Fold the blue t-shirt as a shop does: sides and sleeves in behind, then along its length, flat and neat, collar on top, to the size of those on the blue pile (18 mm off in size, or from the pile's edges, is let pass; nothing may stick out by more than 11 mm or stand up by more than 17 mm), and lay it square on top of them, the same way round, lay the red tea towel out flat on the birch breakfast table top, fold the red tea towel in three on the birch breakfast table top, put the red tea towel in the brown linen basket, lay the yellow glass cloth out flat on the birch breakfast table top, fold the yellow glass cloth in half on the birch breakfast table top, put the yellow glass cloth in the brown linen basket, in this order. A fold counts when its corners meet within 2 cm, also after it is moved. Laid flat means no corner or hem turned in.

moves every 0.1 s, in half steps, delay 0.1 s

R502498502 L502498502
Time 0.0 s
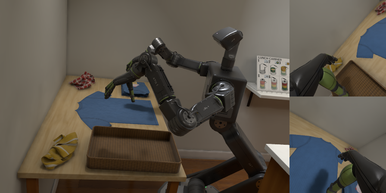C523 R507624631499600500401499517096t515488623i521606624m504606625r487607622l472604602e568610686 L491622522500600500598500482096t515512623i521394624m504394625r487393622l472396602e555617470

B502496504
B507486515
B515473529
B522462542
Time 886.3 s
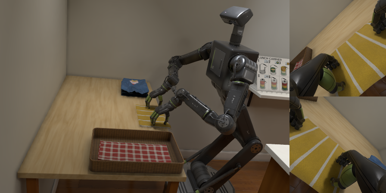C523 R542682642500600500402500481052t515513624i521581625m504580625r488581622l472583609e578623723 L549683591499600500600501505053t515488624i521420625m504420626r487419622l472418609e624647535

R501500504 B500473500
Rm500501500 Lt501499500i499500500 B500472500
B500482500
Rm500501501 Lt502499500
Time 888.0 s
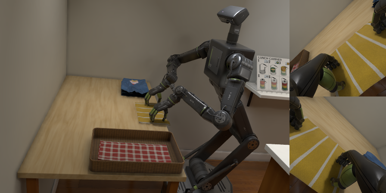C523 R541682653500600500402500481052t515513624i521580625m504581625r488581622l472583609e577623733 L548683601499600500600501505053t515487624i521420626m504419626r487419622l472418609e623647545

hold
R500494500 L500496500
R502486498498500502500 L500486502500500502500
R506476497499500506500m499500500 L505476503499502504500i500501500
R512470498497500510500m500499500 L513470504497502510500
R520470501496500517500 L523472505499500518500
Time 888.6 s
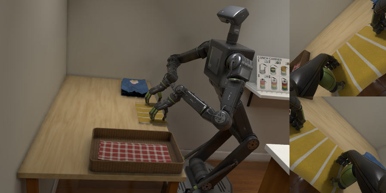C523 R541680652498600500402498481052t515513624i521580625m504581625r488581622l472583609e577623734 L548681601498600500600502505053t515487624i521419625m504419625r487419622l472418609e623647545

R531478504497500523500 L531478504499500522500
R537486505496500525500 L537486505500500524500
R537494505496500525500 L537494505498500527500
R535498505496500525500 L535500503498500527500
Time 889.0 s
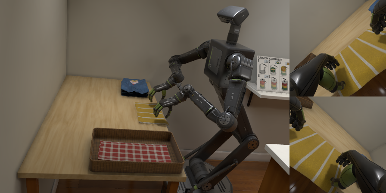C523 R545675653485599498403485481052t515513624i521580625m504580625r488581622l472583609e580625736 L552676602485599499599515505052t515487624i521420625m504419625r487419622l472418609e631647543

R537500503496500525500e523520507 L535502503500500524500
R535502503496500525500 L535500505500500524500
R533502503494498525500 L533500505498500527500
R529502504496500525500 L529502504498500527500
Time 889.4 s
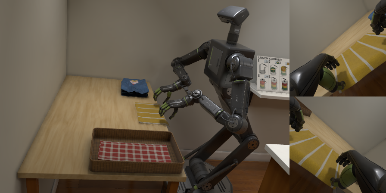C523 R552675654465593494408464483052t515513624i521580625m504580625r488581622l472583609e586630737 L559676603465594498593535505052t515487624i521420625m504419625r487419622l472418609e643648541

R525502504496500525500 L525504502498500527500e540494494
R521506503496500527500 L520506501498500527500
R516510502496500527500 L516510502498500527500
R516514502494500525500 L516514502500500526500
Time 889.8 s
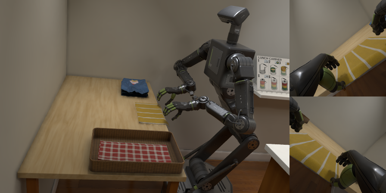C523 R557675654450586491415449484052t515513624i521580625m504580625r488581622l472583609e592634738 L564676603449586497586551504052t515487624i521420625m504419625r487419622l472418609e652647540

R514516502494500525500e515518492 L514516502500500526500
R512518502496500525500e512518488 L512518500498500525500
R510520501496500525500e512518486 L508520501498500525500
R506520501496500525500 L506520499498500527500
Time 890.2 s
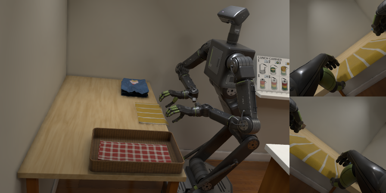C523 R559679655433573487428432487052t515513624i521580625m504580625r488581622l472583609e595638736 L567680604432573496573568504052t515487624i521420625m504419625r487419622l472418609e658647542

R504522501496500525500 L504522499498502527500
R502522502496498525500 L502522500500502526500
R500522500496498525500 L498520498500500524500
R490518499495500521500 L490518499499500520500
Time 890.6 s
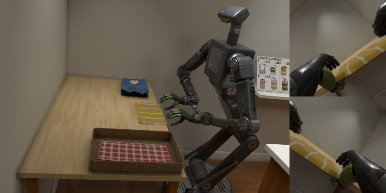C523 R560682655422560485441420489052t515513624i521580625m504580625r488581622l472583609e598642733 L567684604421561496561580503052t515487624i521420625m504419625r487419622l472418609e658648544

R475510498 L475510498500500512500
R467502495501500504500 L467502495
R469500496 L469498494
R480498499500500500500 L479498497500500500500
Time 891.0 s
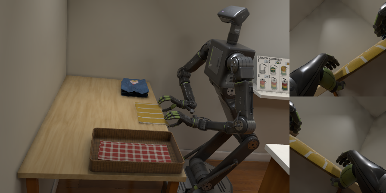C523 R556685654415550484451413490052t515513624i521580625m504580625r488581622l472583609e598644729 L563686603414550496550587502052t515487624i521420625m504419625r487419622l472418609e654651547

L492498499
R498498500
hold
hold
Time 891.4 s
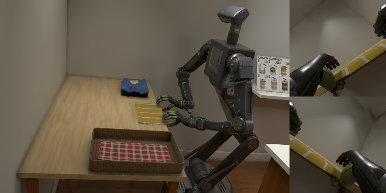C523 R553685654415550483451413490052t515513624i521580625m504580625r488581622l472583609e597644729 L560686603414550496550587503052t515487624i521420625m504419625r487419622l472418609e652651547

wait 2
R500500500 L498500500
hold
R500500498
hold
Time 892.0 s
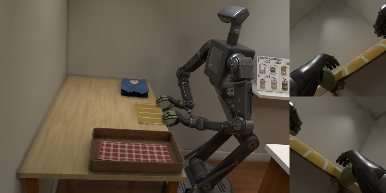C523 R553685654415550484451413490052t515513624i521580625m504580625r488581622l472583609e597644729 L560686603414550496550587503052t515487624i521420625m504419625r487419622l472418609e652651547

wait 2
R498500500t500504500i500497500m500496500r500496500l501496500 L498498498t500496500i500503500m500503500r500504500l500504500
R496500501t500512500i500488500m500488500r500488500l501488500 Lt500488500i500512500m500511500r500512500l500512500
R496496501m500488500r500488500l500488500 L498496498t500488500m500511500r500512500l500512500
R498492500t500511500i500489500m500492500r500493500l500489500 L498494500t500489500i500511500m500511500r500511500l500506500
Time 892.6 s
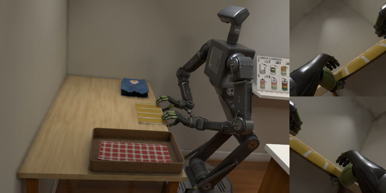C523 R552685654415550484451413490045t515517624i521576625m504576626r488577622l473579609e597644729 L559686603414550496550587502045t515483625i521423625m504423625r487423622l472422609e652651547

R500488502t500503500i500495500m500495500r500495500l500495500e492496501 L500490500t500494499i500503500m500501500r500505500l500504500
R504486501t500503500 L504486499t501483495i499508498m500504499r500504500l500504500
R504484501t500505499i500497499m500497499r500492500l500494500 L504484499t503472490i499514496m500507498r500504500l500506500
R504486501t500508498i500496499m500497499l500494500 L504486501t503474490i499514496
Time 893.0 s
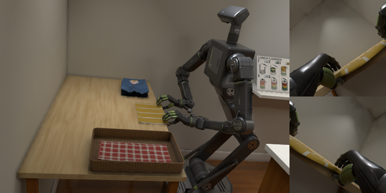C523 R552683654415550484451413490026t515526624i521566625m504567626r488567622l473569609e596643729 L559685602414550496550586502024t515471624i521434625m504431625r487433622l472431609e652651547

R504488499t501508498i500495499m500497499r500494500l500494500 L504488499t502483494i500508498r500503500l500504500
R504492499t500498501i500502501m500501501r500504499l500504500 L504492499t499517506i501491503m500497502r500498500l500498500
R504494499m500502501 Lt499521506i501490503l500497500
L502494502t498523506i500490503
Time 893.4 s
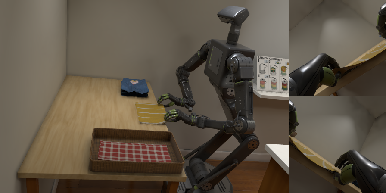C523 R553681654415550484451413490015t516533623i521562624m504564625r488561622l472563609e596642731 L560683602414550496550586502001t516456619i521442623m504438623r487437622l472435609e653650546

Rr500502500 Lt499507501i500497500
R500498500 Lt500499500i500501500
Li500502499
hold
Lt500499500
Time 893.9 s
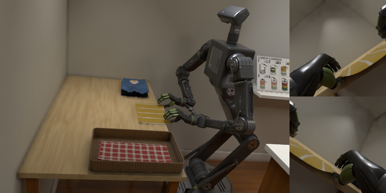C523 R553681654415550484451413490023t515528625i521566626m504566626r488567621l472568609e596642731 L561682603414550496550587502024t515473625i521434625m504434625r487434622l472432609e654650546

Rt500506500i500494500m500494500r500496500l500495500 Lt500494500i500505500m500505500r500506500l500505500
R502500502 L502502500i500504500
R502502502t500506500i500494500m500494500r500496500l500495500 Lt500494500i500504500m500505500r500506500l500505500
R502504502t500506500i500494500m500494500r500496500l500494500 L502502500t500494500i500505500m500505500r500506500l500505500
R502502500t500505500i500494500m500494500r500496500l500494500 L502502500t500494500m500505500r500506500l500505500
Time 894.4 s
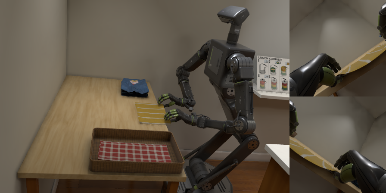C523 R554681654415550484451413490012t515534625i521560626m504560626r488563621l472563609e596642731 L561682603414550496550587502014t515467625i521438625m504439625r487440622l472437609e654650546

R504502499t500505500i500493500m500494500r500496500l500494500 L502504502t500494500i500505500m500505500r500506500l500505500
R504504499t500505499i500493499m500494499r500496500l501494500 L504504501t500494500i500505500m500505500r500506499l500505500
R502504500t500505500i500493499m500494500r500496500l501494500 L504504499t500494500i500505500m500505500r500506499l500505500
R502502502t500506499i500493498m500494499r500496500l500494500 L502504500t500493500i500505500m500506500r500506500l500505500
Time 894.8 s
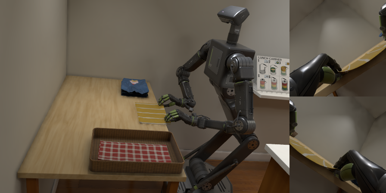C523 R554682654415550484451413490001t515538625i521553626m504553626r488558621l472556610e597643730 L561683603414550496550587503000t515460625i521444626m504445626r487448622l472443609e654650546

Rt500502499m500494499r500495500l500494500 Li500506499m500506499l501506500
Rt501515495i499491497m500495497r500491500 L500498500t500493499i500507499m500507499l501505500
Rt502527489i498485494m500492495 Lt500496498i500508498
Rt504536483i498481491m501490494 Lt500493498i499505499m501503499
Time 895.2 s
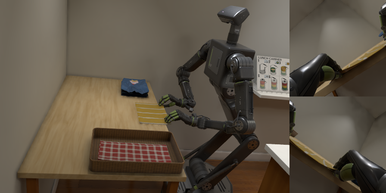C523 R554682654415550484451413490000t515537625i521552626m504551626r488550622l472549610e597643730 L561684603414550496550587503000t515461626i522447626m503449627r487453622l473450609e654650546

Rt504536483 Lt502479494i498509497m501506497
Lt503467487i498514494m501508495
Ri499480491 Lt505459481i498519491m501511493
hold
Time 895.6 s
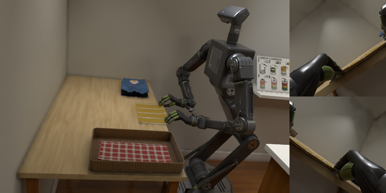C523 R554682654415550484451413490000t515538625i520553626m505552626r488547622l472549610e597643730 L562684603414550496550587503000t514459626i522447626m504449627r487453622l473451609e654650546

hold
Lt505463482
hold
R500492500 L500492500500498500500
R500482500500498498500 L500482500500498498500
R498466500499498496500 L498466500499498496500
